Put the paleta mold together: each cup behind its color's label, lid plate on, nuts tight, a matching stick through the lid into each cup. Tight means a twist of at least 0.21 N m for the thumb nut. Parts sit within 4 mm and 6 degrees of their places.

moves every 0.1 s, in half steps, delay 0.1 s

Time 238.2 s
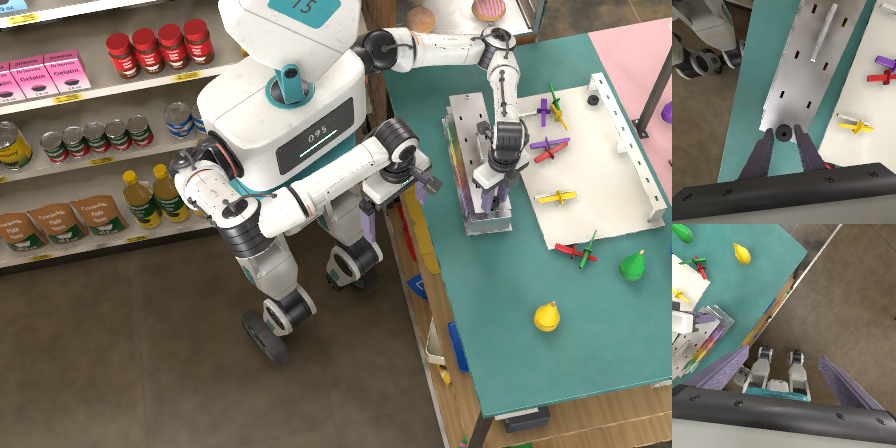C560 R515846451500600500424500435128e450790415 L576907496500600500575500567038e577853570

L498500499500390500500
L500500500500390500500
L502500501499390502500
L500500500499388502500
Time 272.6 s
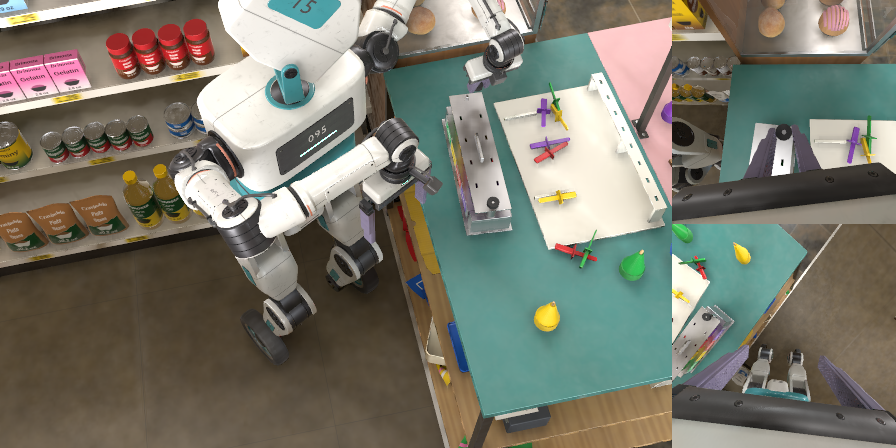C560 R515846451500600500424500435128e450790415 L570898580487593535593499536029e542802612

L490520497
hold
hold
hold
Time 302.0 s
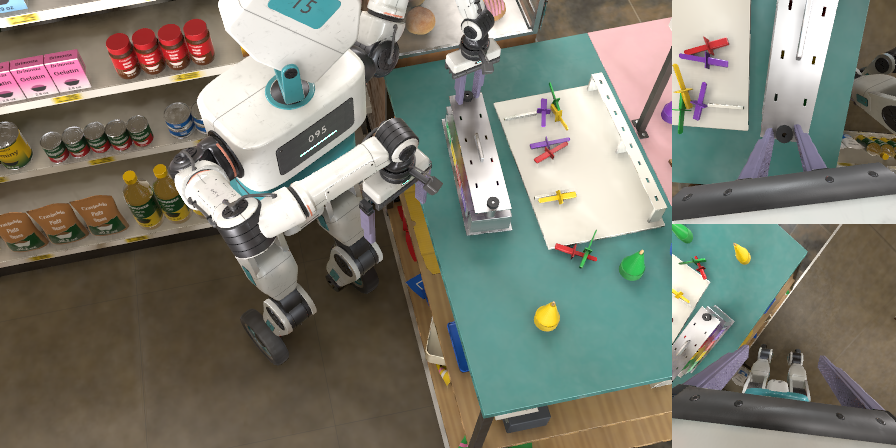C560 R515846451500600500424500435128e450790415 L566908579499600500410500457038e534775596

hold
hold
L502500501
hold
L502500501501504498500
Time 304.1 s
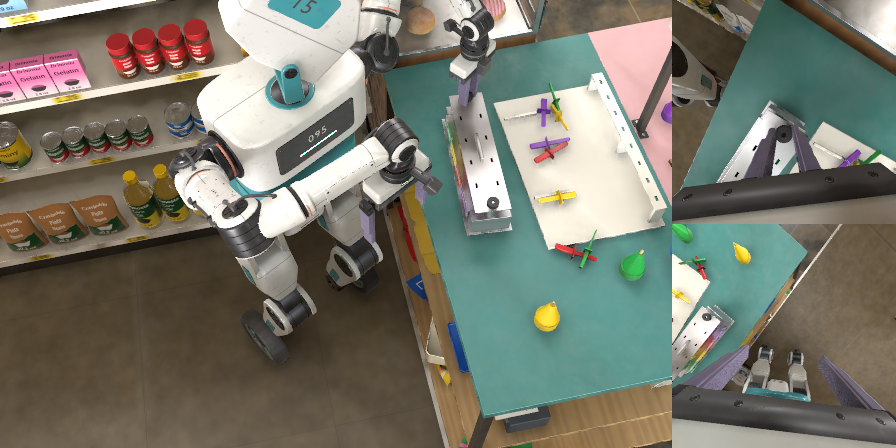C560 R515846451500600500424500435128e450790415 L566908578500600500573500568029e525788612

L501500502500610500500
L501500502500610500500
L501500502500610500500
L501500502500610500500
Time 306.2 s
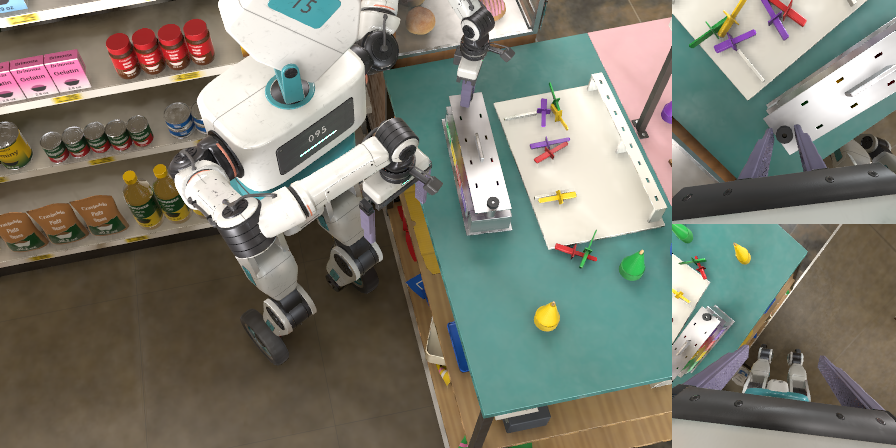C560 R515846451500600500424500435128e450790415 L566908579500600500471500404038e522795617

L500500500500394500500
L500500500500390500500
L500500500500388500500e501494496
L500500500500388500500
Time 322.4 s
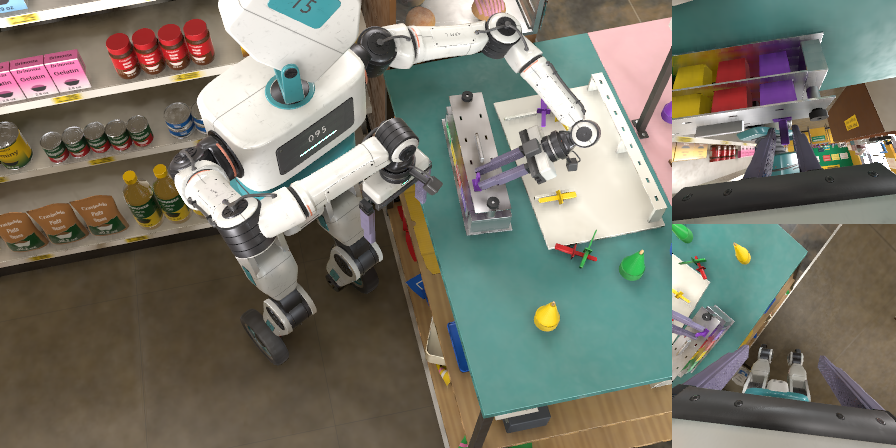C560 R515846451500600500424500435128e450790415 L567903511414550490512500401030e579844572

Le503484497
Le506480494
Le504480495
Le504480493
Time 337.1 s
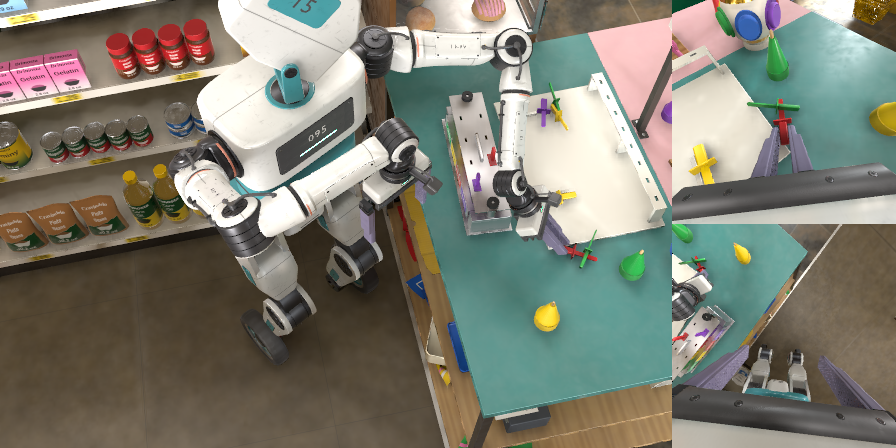C560 R515846451500600500424500435128e450789415 L620931478557579480467500405015e583839556

hold
hold
L505490512500500500494
L508476523500500500504
L507452519e499472531
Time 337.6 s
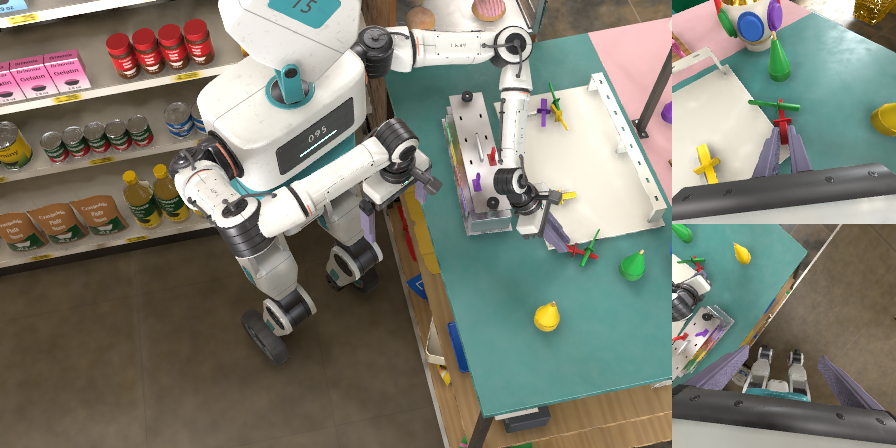C560 R515846451500600500424500435128e450789415 L620929480557579480467500405015e583838557

L503430511501498504500e499466525
L492410506499496516500e497458537
L482400511496494532500e490462547
L468400524497490551500e488472546
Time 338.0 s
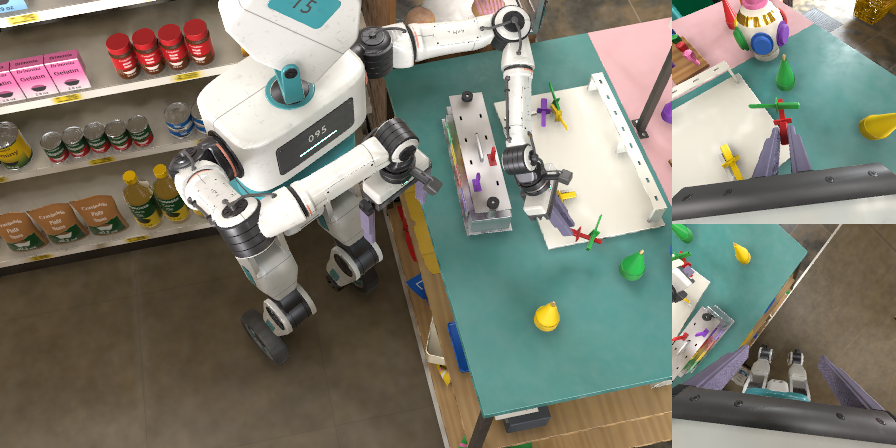C560 R515846451500600500424500435128e450789415 L620913482551584480469496405015e582831565

L452404533497488566500e489476536
L434412545499488573500e491484531
L422422556502486574500e491486522
L412438569506486575500
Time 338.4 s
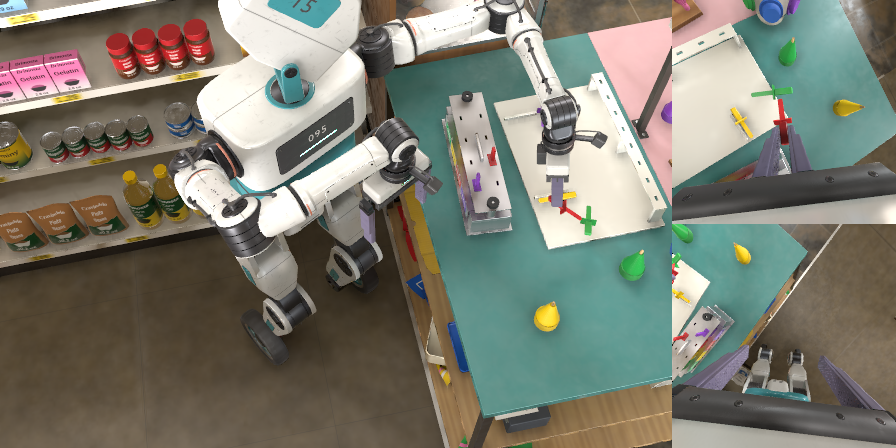C560 R515846451500600500424500435128e450789415 L608892491507598481484483403015e579826574

L406448576510486576500
L404458581514486576500
L403468585518488572500
L407476586518490564500
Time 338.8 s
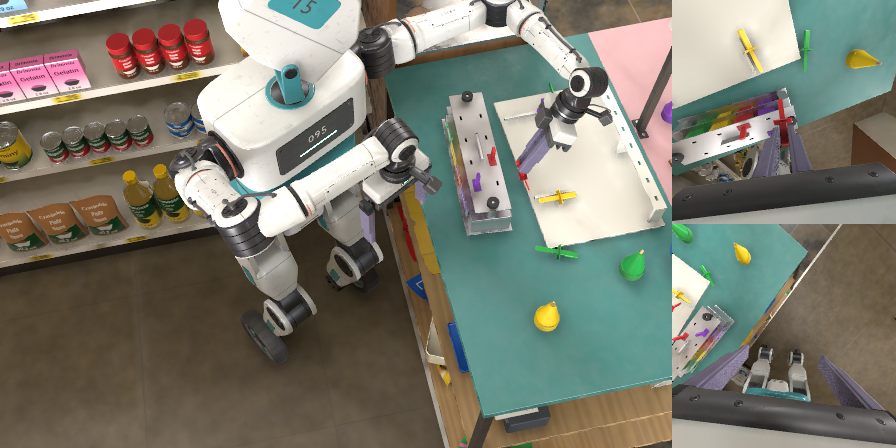C560 R515846451500600500424500435128e450790416 L587881508456589486504487401015e577826579

L412488584518492551500
L425508575513496533500
L442528560508500515500
L466538536
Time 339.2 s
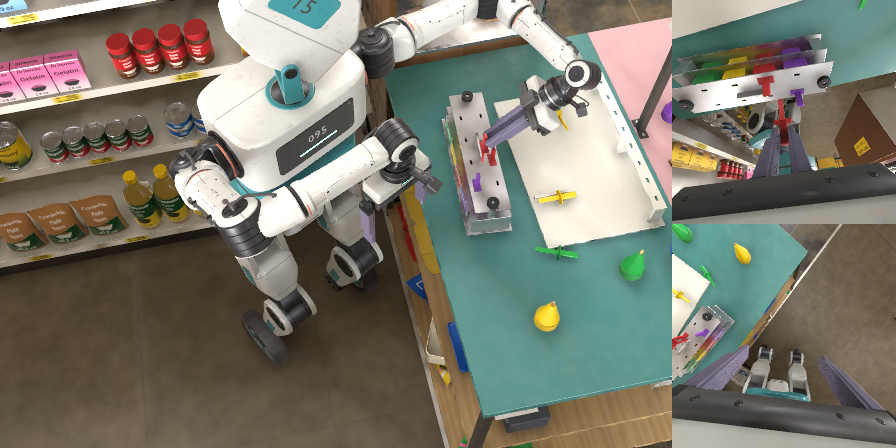C560 R515846451500600500424500435128e450790416 L570881525431572492511499401015e573830589

L487536515
L497522503
L500508500
hold
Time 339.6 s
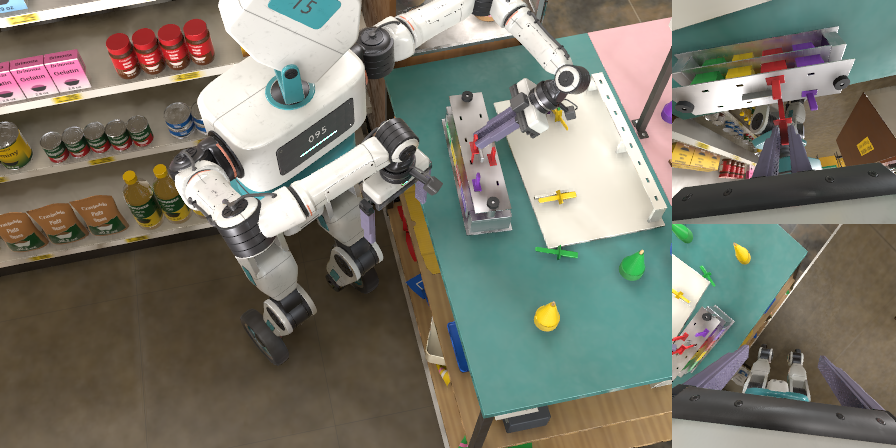C560 R515846451500600500424500435128e450790416 L567887528430571493510500401015e570831593

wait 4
L500506500498498499500
L498514501498496501500
L498524501
L500534500500498500500
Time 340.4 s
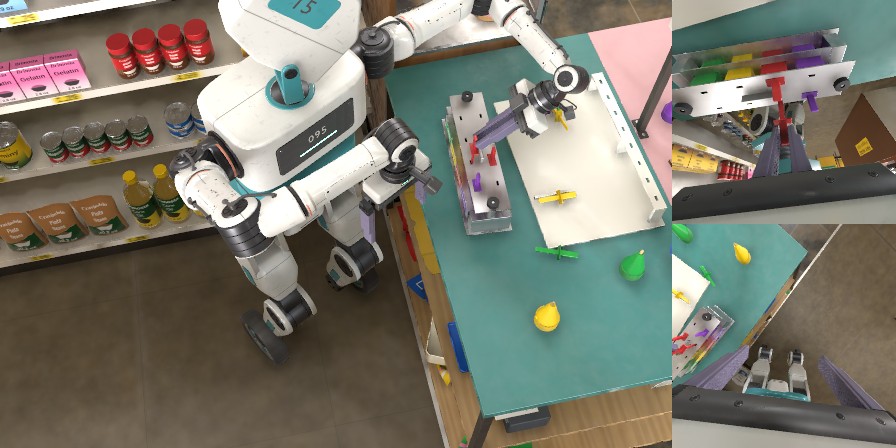C560 R515846451500600500424500435128e450790416 L566888528430571491512499401015e569831594

L500544500
L500552500
L502548501
L502536501
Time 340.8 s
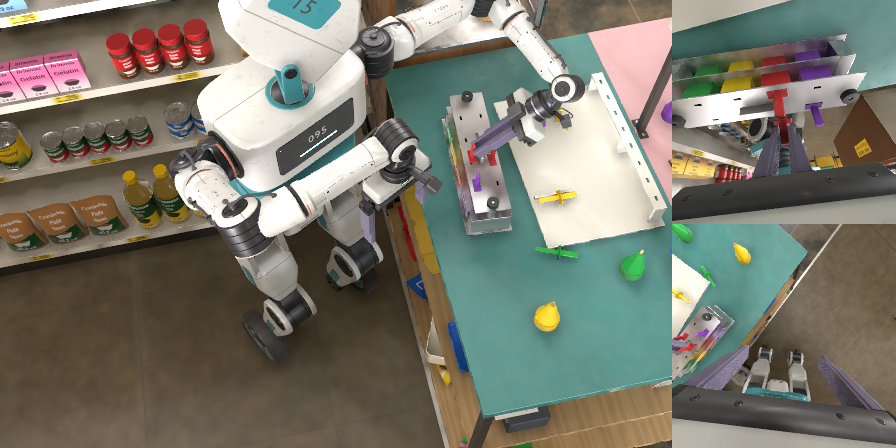C560 R515846451500600500424500435128e450790416 L566898528430570491512499401015e570832593

L500520500
hold
hold
hold
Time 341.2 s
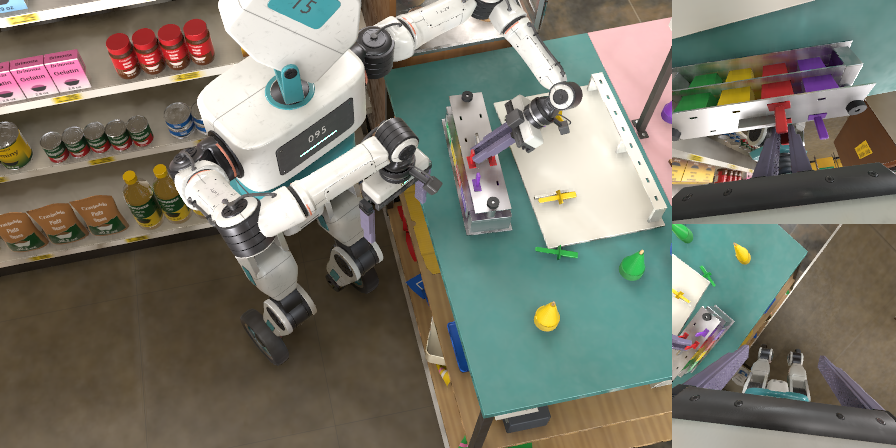C560 R515846451500600500424500435128e450790416 L566902528430571491512499401015e571833592

hold
L500500500500500500515
hold
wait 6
L506486500
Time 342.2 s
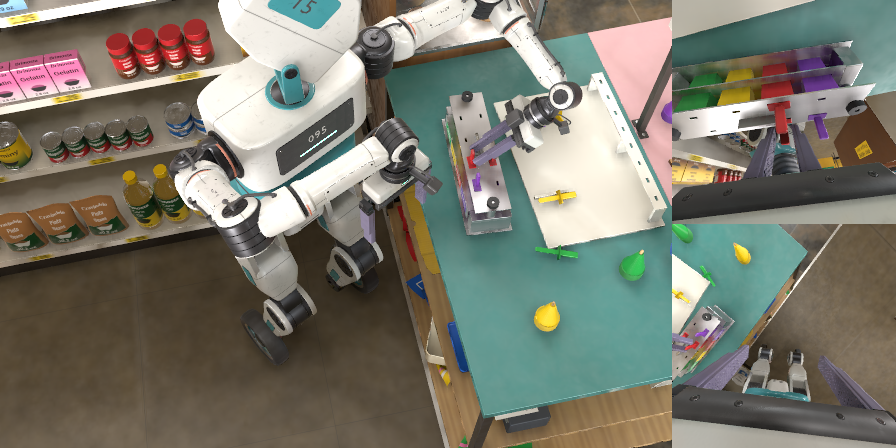C560 R515846451500600500424500435128e450790416 L566902528430571491512499401030e571833592

L515468500
L520446498501502498500
L526434491501502496508e504488493
L543444467502504486500e520482469
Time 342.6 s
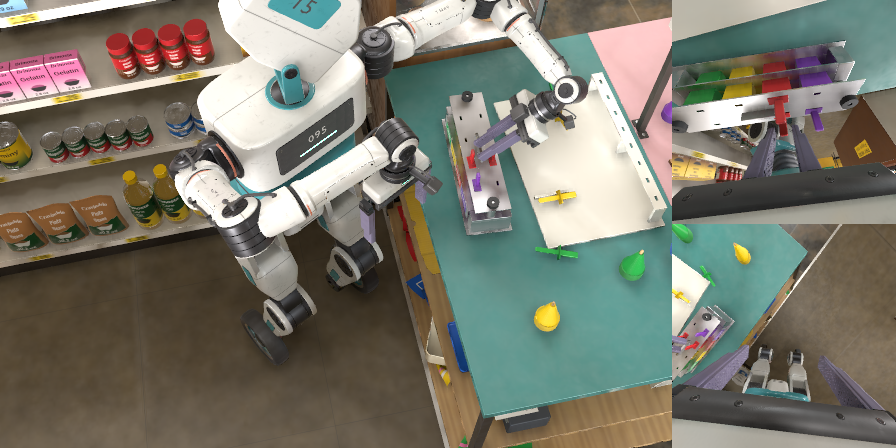C560 R515846451500600500424500435128e450790416 L569896528430571491512499401030e571832592

Re500496500 L560464441504510474500e532480443
L567494424507514464500e535482427
L568520421508514459500e532482422
L568536421507514456500
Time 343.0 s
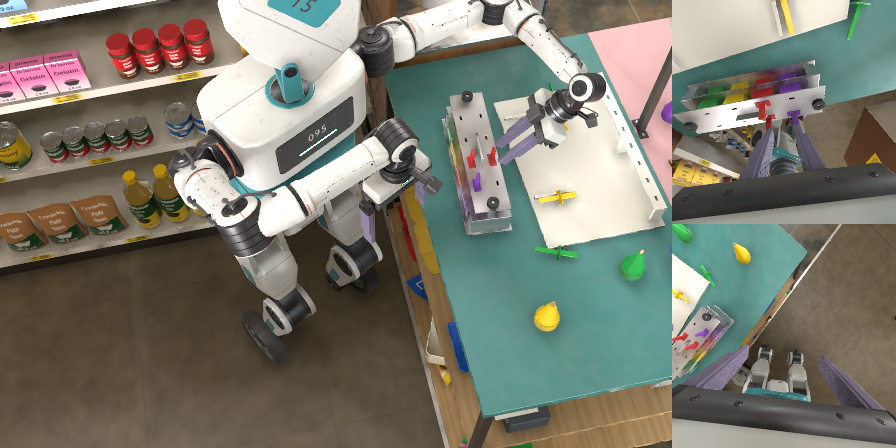C560 R515846451500600500424500435128e450789416 L581888517444583497505500400038e577828581

L568544421507516456500
L568548421509516457500
L568548421510516455500
L568548422512516455500e505494408
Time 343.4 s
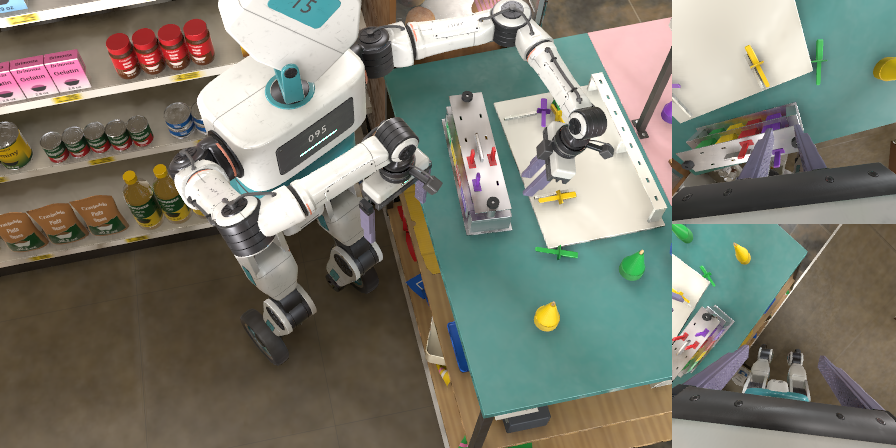C560 R515846451500600500424500435128e450789416 L596896499473596509494507400038e582826561

L567550424511516457500
L565550424509514463500
L560554426507512471500
L553558437503506482500
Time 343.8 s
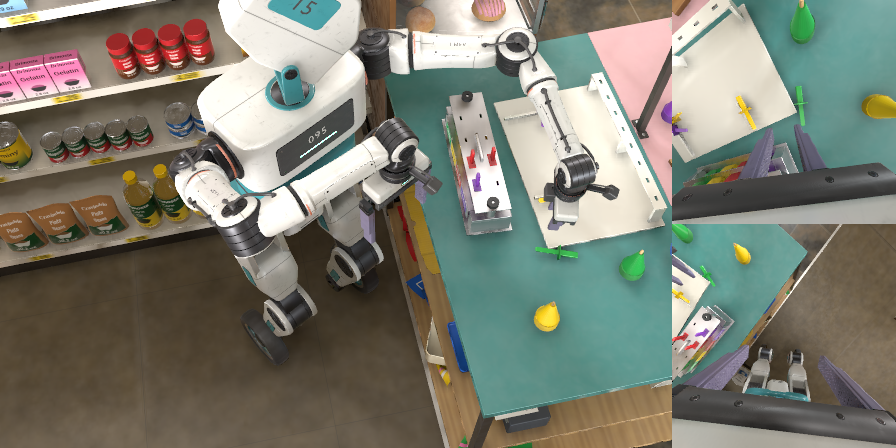C560 R515846451500600500424500435128e450790416 L611906482505598518487519403038e583826539

L544560453
L527554475
L512542495
L505524504
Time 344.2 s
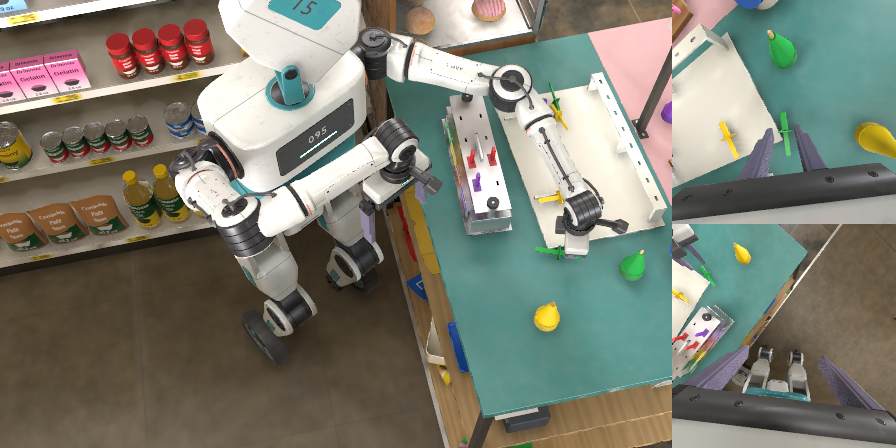C560 R515846451500600500424500435128e450790416 L620918471512597520486522403038e579834523

hold
L500502500500502500500
hold
hold
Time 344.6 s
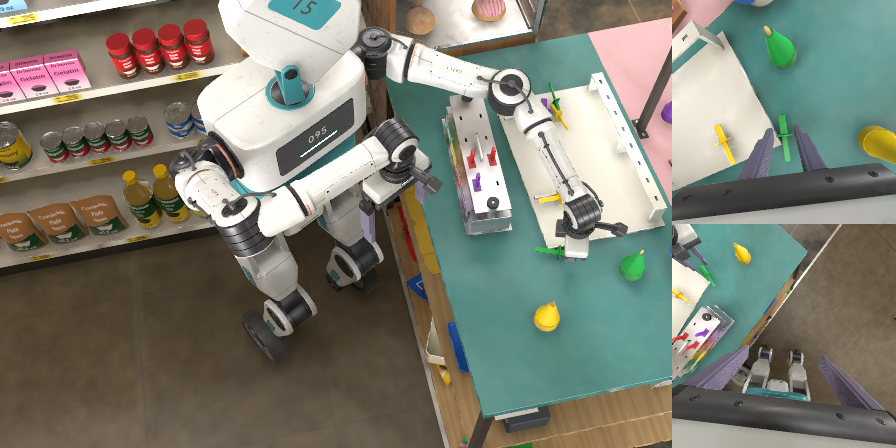C560 R515846451500600500424500435128e450790416 L621921472513597520485521403038e578836523

L500516506e500500500
L503532511500498500500
L505540510
L506542508
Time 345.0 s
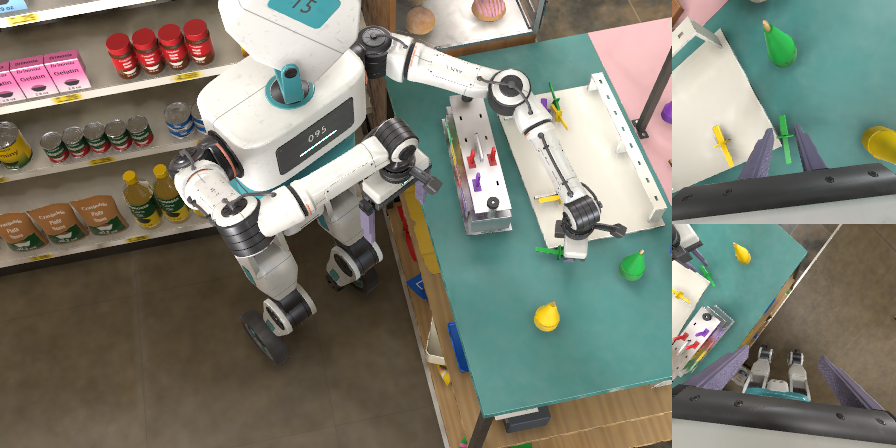C560 R515846451500600500424500435128e450789416 L621924473513597520486522403038e578836523

L505536506
L505528506
L503516505
hold
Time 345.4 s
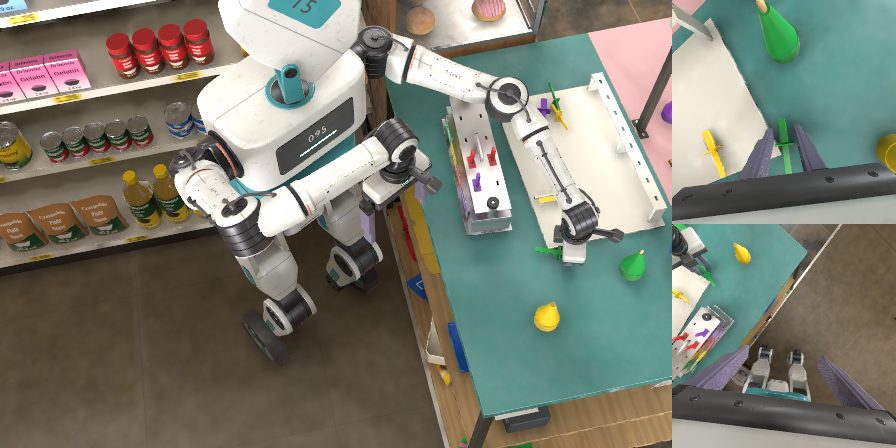C560 R515846451500600500424500435128e450789416 L622932474513597520486522403038e577841522

hold
L500500500500500500471
hold
hold
hold
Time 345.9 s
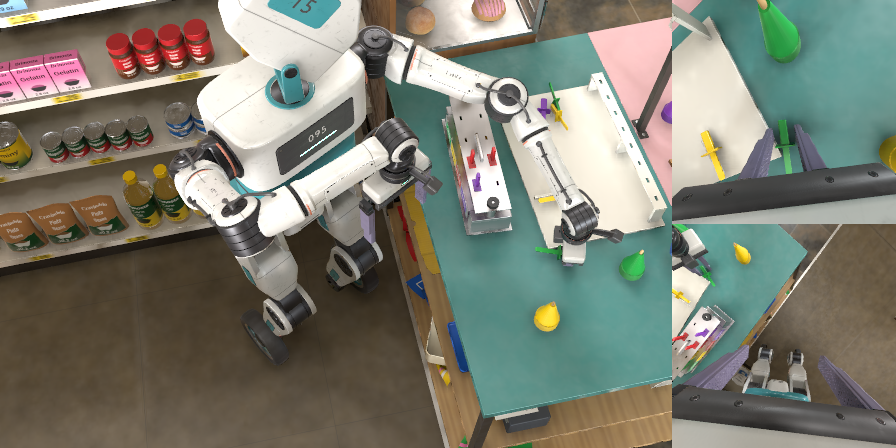C560 R515846451500600500424500435128e450789416 L622933475513597520486522403037e577841522

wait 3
L500498500500500500504
hold
L500500500
hold
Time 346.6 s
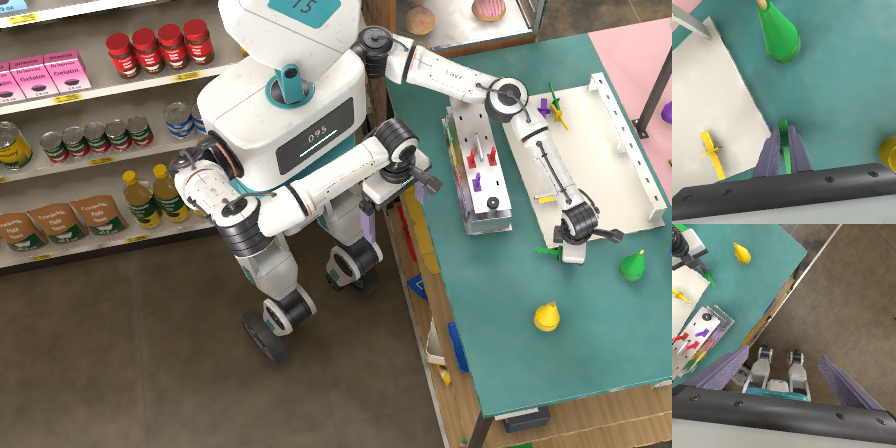C560 R515846451500600500424500435128e450789416 L622933475513597520486522403015e578841522

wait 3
L500482500
L498462499500498500500
L487450502496486499500
L474452504495472496500
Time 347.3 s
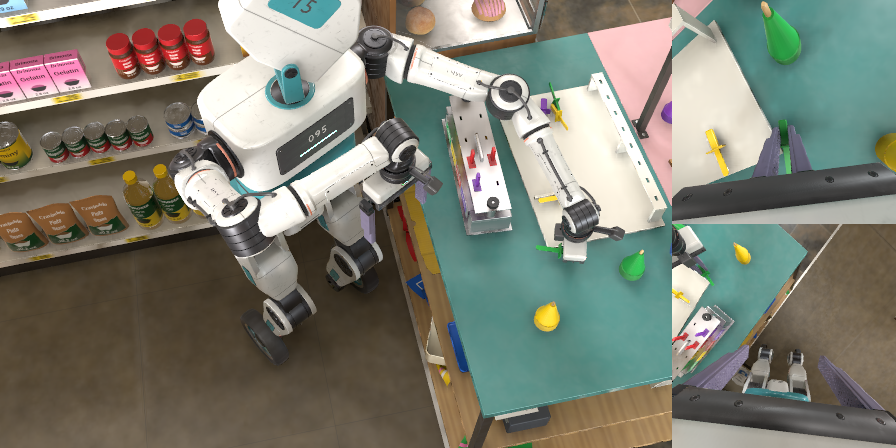C560 R515846451500600500424500435128e450789416 L622929475513597520486521403015e578839523

L462470507492452493500e512472535
L455488509488436492500e512480537
L453500511488428492500e509490532
L451504510488424492500e507498533
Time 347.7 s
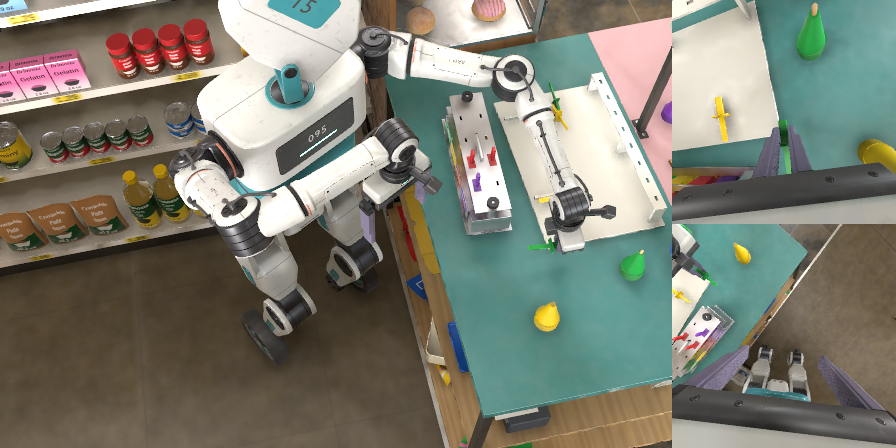C560 R515846451500600500424500435128e450789416 L614922476512598517521514403015e581833532

L450506508488424492500e505498531
L450510508490428493500e504500528
L447514509491442495500e503502524
L448522511494458498500e502504521
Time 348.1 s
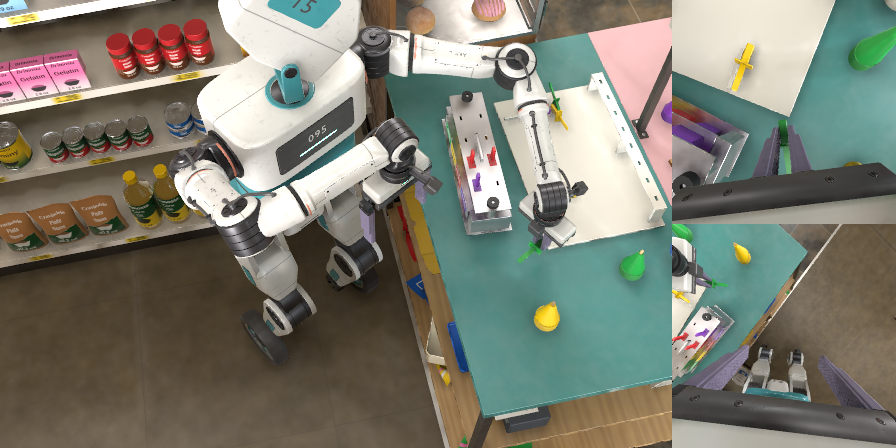C560 R515846451500600500424500435128e450790416 L603923478510599514570503429015e583833538

L462530507496478499500
L482534505
L494520500
L498506499
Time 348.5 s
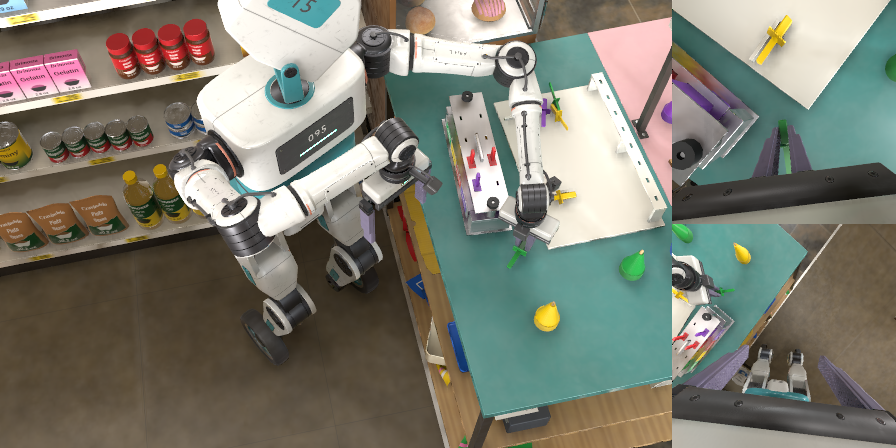C560 R515846451500600500424500435128e450789416 L595929480509599512583500444015e583835541

hold
hold
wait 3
L501506502
L503512503501498502500
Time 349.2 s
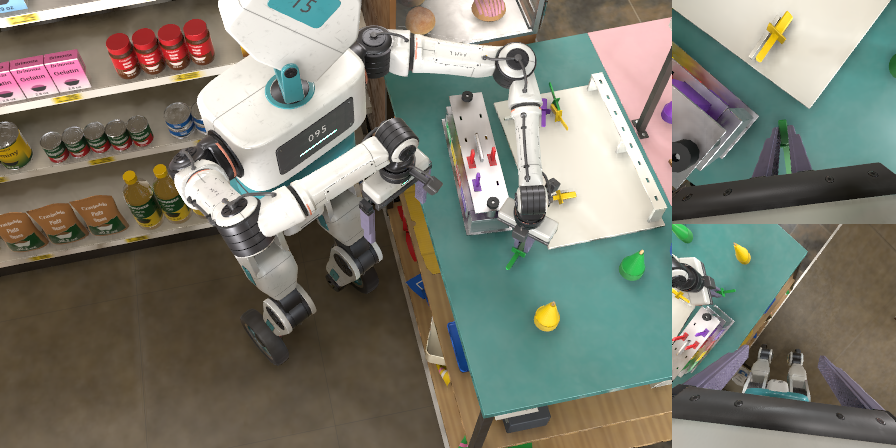C560 R515846451500600500424500435128e450789416 L595930480509599512583500444015e583835541

L501516502
L500516500500500500500
L500510500
hold
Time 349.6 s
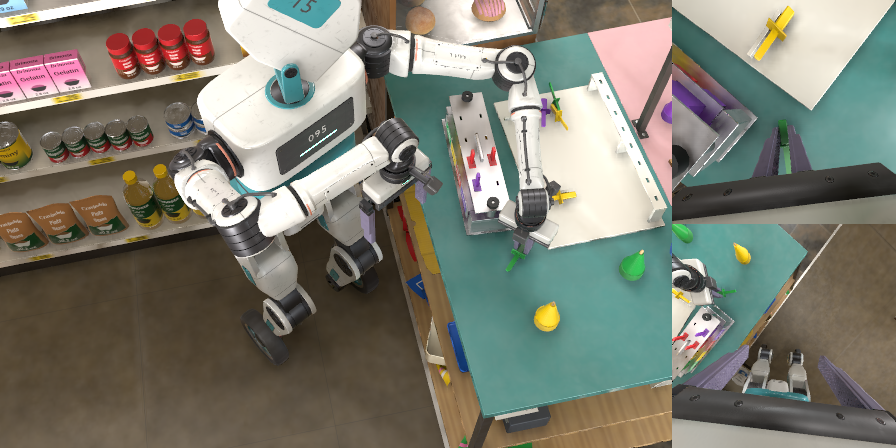C560 R515846451500600500424500435128e450789416 L595933480508599513583501444015e583837540

hold
hold
hold
L500500500500500500515
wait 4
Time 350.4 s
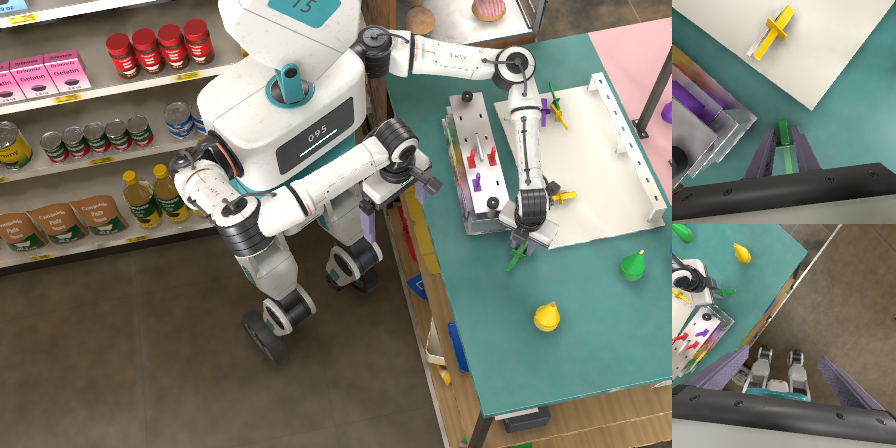C560 R515846451500600500424500435128e450789416 L595933480508599513583501444030e583837540

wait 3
L499484498
L495466494498500501508
L494450492489500507500
L494442492476500516500
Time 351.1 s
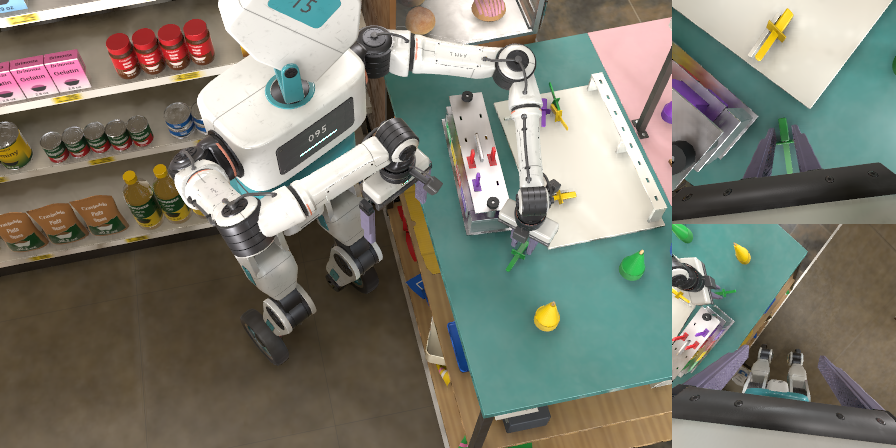C560 R515846451500600500424500435128e450789416 L595930479508599512583501444030e583835541

L493444489460500528500
L493448489449500537500
L495448494442500541500
L499452502440500540500e481510595
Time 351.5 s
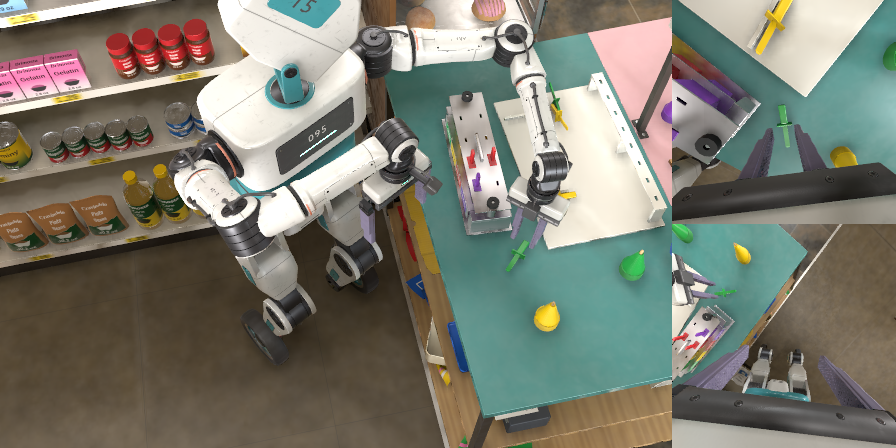C560 R515846451500600500424500435128e450789416 L593918477488598485583501444038e583834558

L507476511440500540500
L513504519443500537500
L521528525456500528500
L523542528471500518500
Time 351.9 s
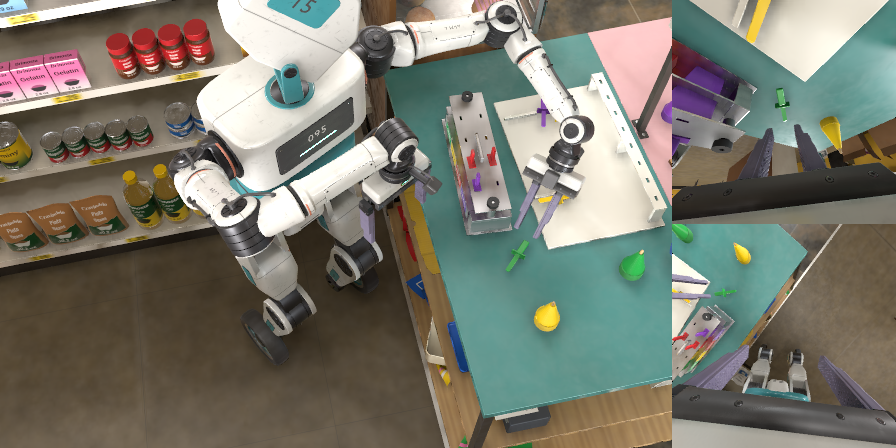C560 R515846451500600500424500435128e450789416 L594912480462574445583500444038e579839575

L509542513484500510500
L497534497
L495518494
hold
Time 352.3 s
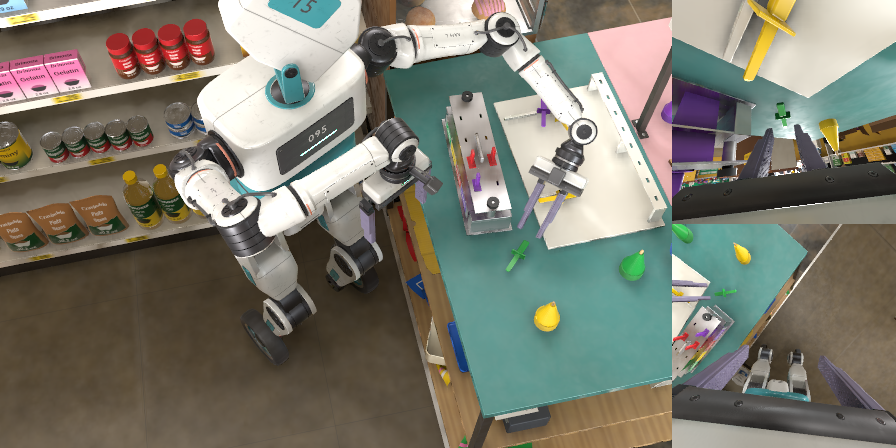C560 R515846451500600500424500435128e450789416 L597921483456562435583500444038e578845573

hold
hold
hold
L495516494
L493532489501498498500
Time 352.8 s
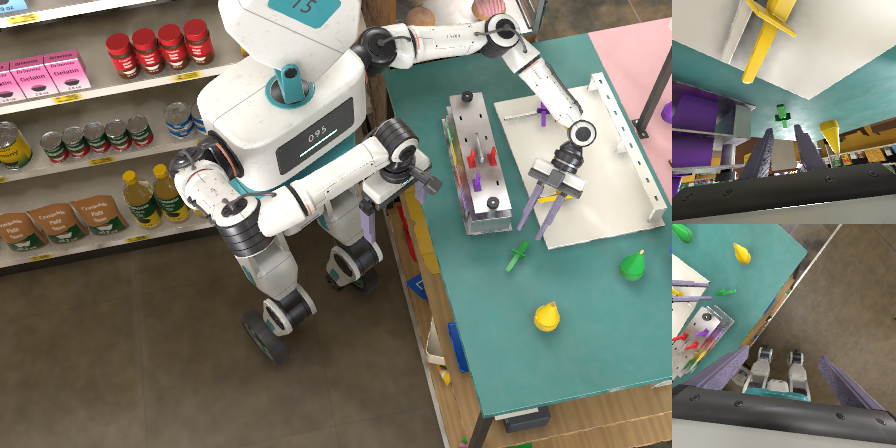C560 R515846451500600500424500435128e450789416 L597922482456562435583500444038e578846573

L491538487
L490534484
L491532487e498526487
L495526490e497526489
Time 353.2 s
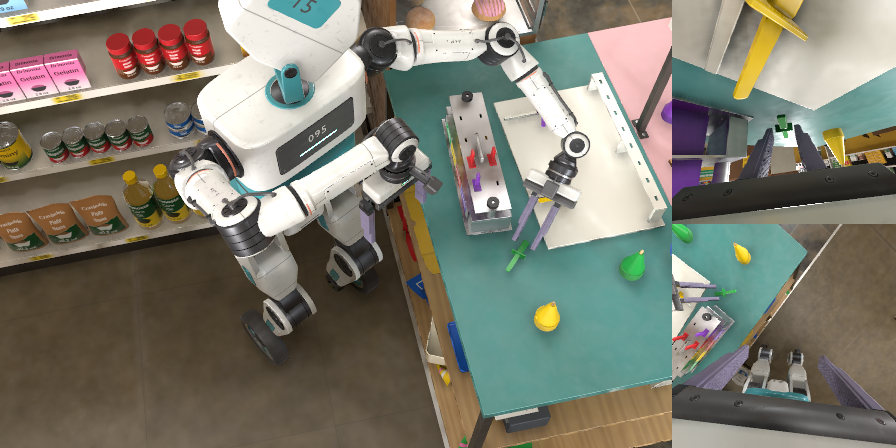C560 R515846451500600500424500435128e450789416 L595930479457563435583500444038e578849570

L495514494e497514495
hold
hold
L500500500500500500471
hold
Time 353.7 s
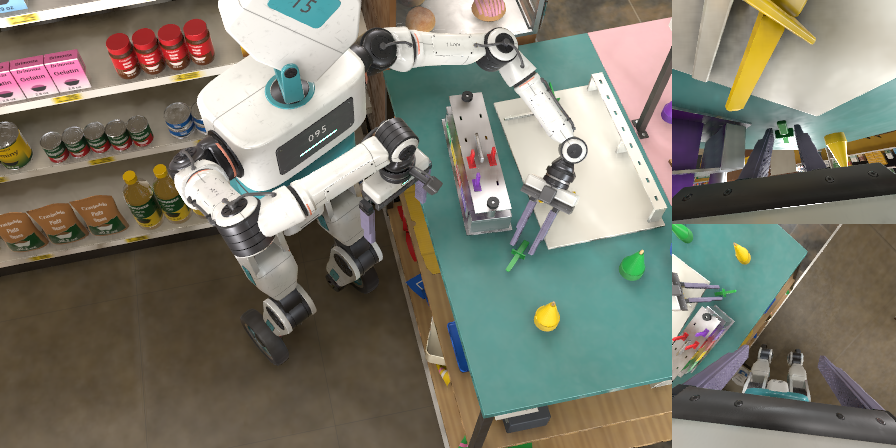C560 R515846451500600500424500435128e450789416 L594932478457563435583500444038e577853569

hold
hold
hold
hold
hold
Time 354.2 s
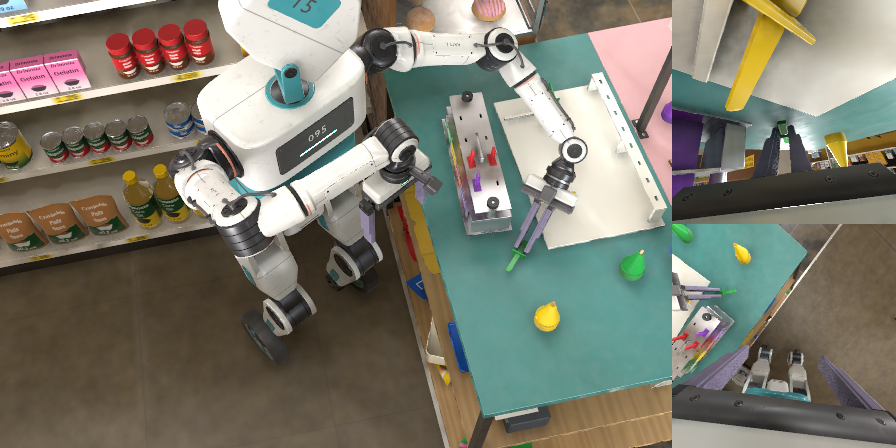C560 R515846451500600500424500435128e450789416 L594932478457563435583500444015e578853569

hold
L500484500500500500504
L500464500
L500440500502500501500
L499422502505498506500
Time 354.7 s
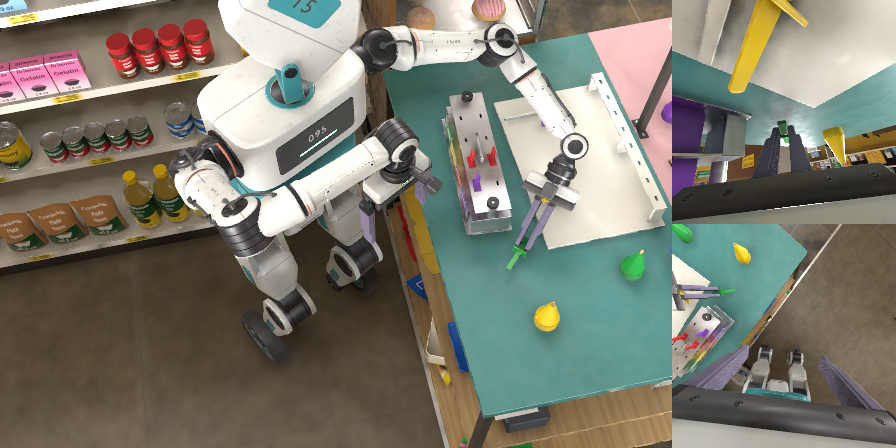C560 R515846451500600500424500435128e450789416 L594927478457563435583500445015e578851571

L498408506514490517500
L495398509523482528500
L491400516534476538500
L488408526543470545500
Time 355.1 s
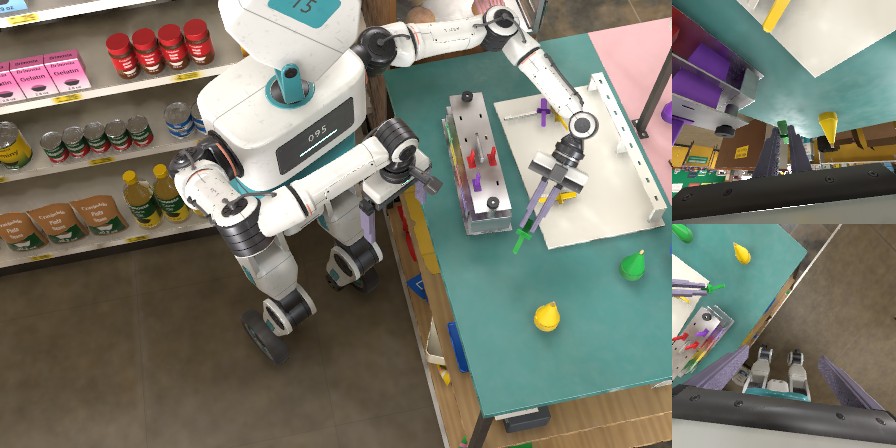C560 R515846451500600500424500435128e450789416 L593906480454565439587519455015e578842576

L484418539547466546500e501462511
L480424550550464542500
L476434559550464541500
L473444569550464541500
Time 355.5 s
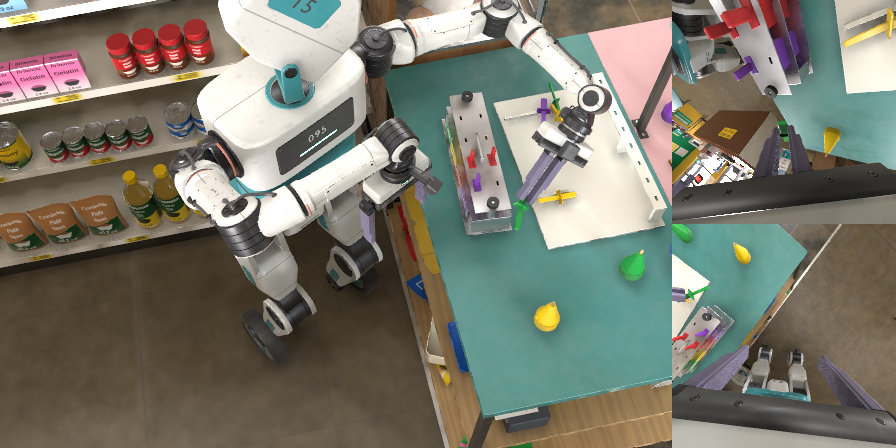C560 R515846451500600500424500435128e450789416 L590888489447569450582557493015e577834579

L470454577553464539500
L468464582554464535500
L467474586555464533500
L467482588555462532500
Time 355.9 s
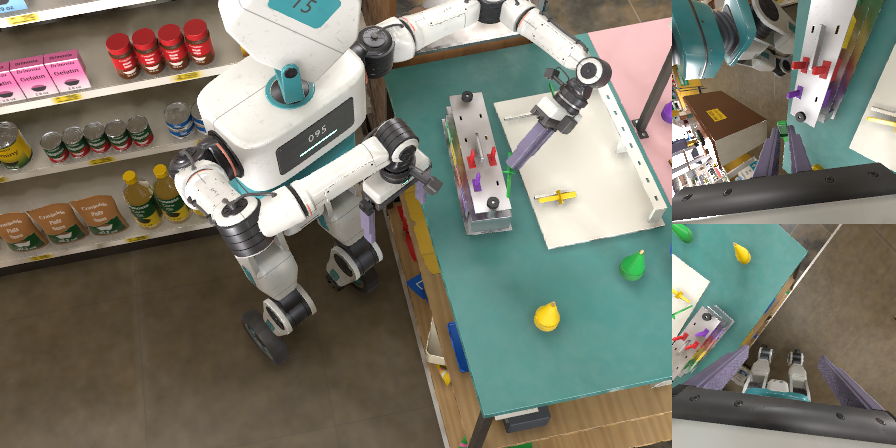C560 R515846451500600500424500435128e450789416 L583878507441571462559570540015e574831587

L467486588558462528500
L466488590559462526500
L466488590559462524500
L468490591560462523500
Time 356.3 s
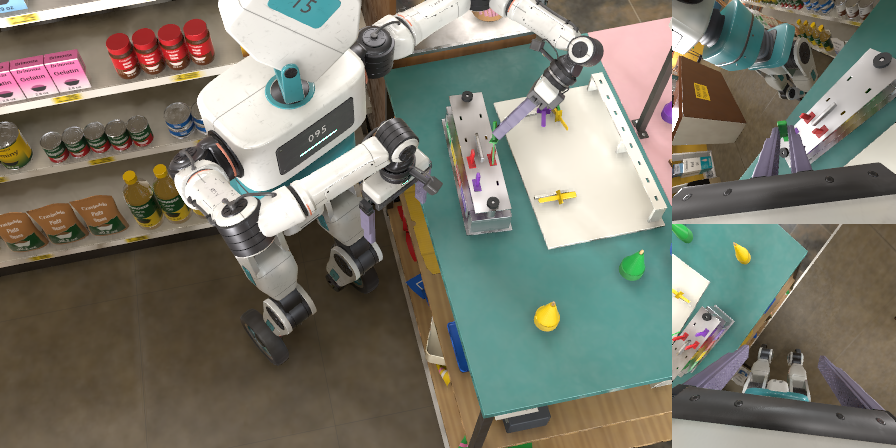C560 R515846451500600500424500435128e450789416 L576875527435572475527552581015e568830596

L467494593559464518500
L464500596558466516500
L464512598549470511500
L466528596536478507500
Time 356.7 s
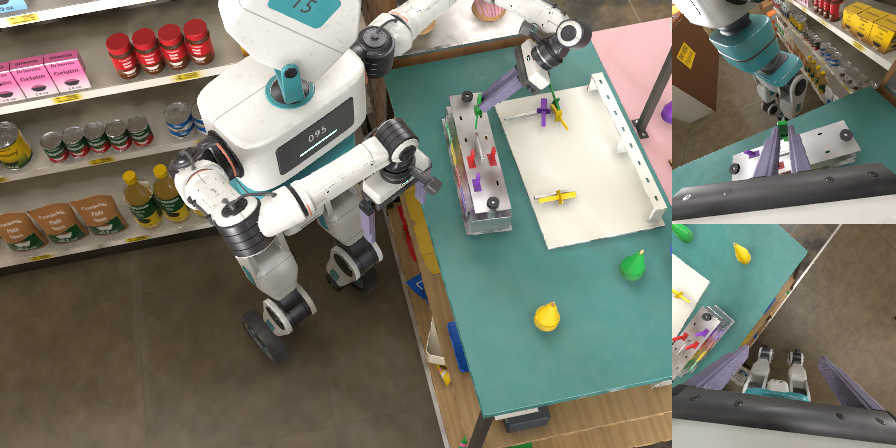C560 R515846451500600500424500435128e450789416 L568874548431571488497513599015e560829605

L473546575520490504500
L483558547508498502500
L493554523
L498540508
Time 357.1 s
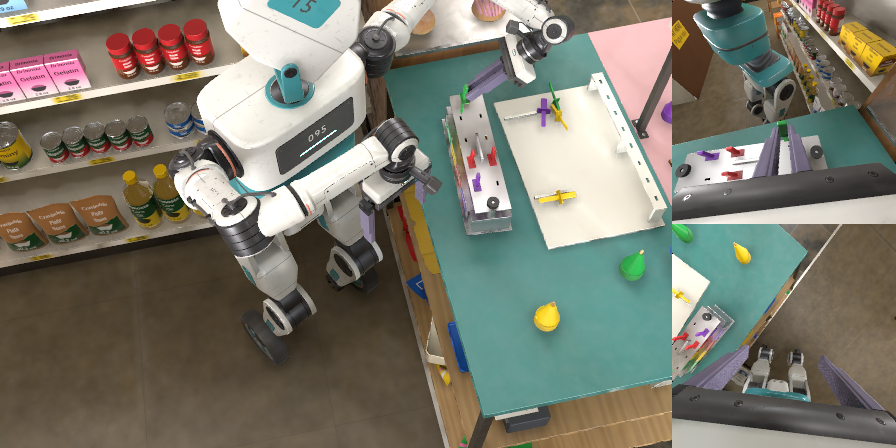C560 R515846451500600500424500435128e450789416 L563885562429570493489500599015e552826612

L500520500501500498500
hold
L500500500
hold
hold
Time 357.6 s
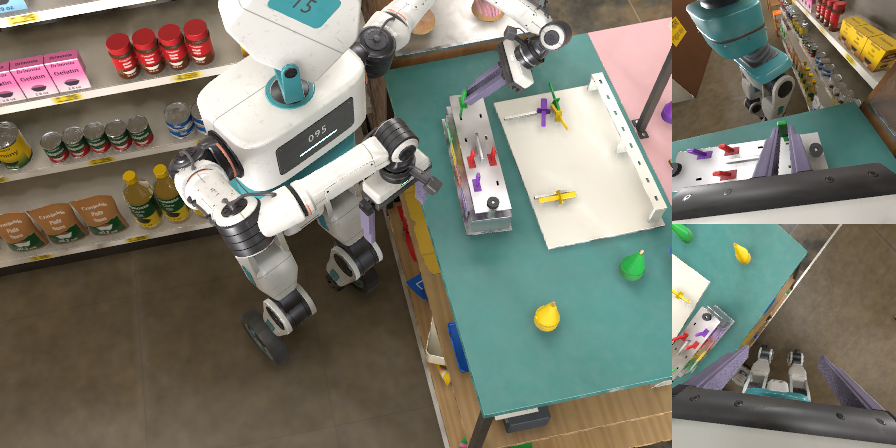C560 R515846451500600500424500435128e450789416 L563889562430571493489500599015e552826612

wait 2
L502502501499498496500
L501506502500498492500
L501510502
L500516500501500498500
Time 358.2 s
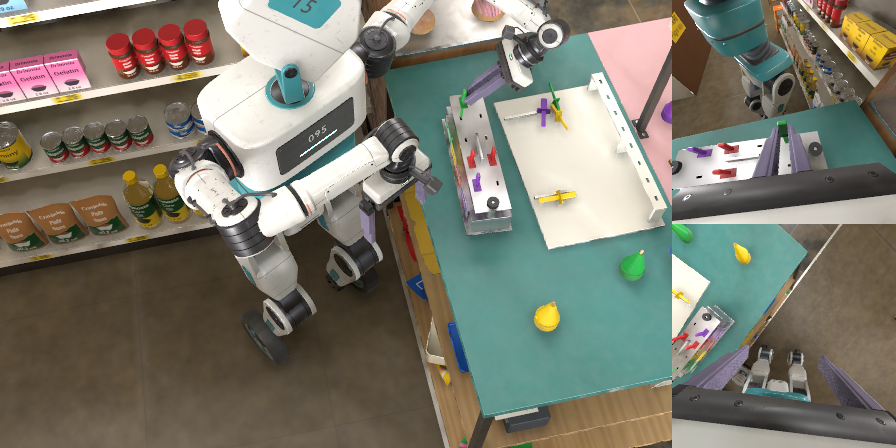C560 R515846451500600500424500435128e450789416 L563889563432573492489500599015e550825613

L500528500
L500538500
L500546500
L500546500
